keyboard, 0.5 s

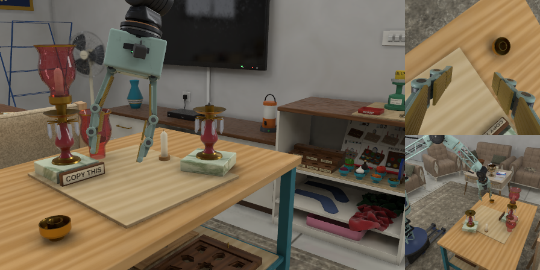R -181 236 789, -20 96 -22, -97 -22 -8, 85. Base. Camera 390, 0 26 97, 100 0 0

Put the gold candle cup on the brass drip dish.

> a50 f19 s53 i9 q18 l4
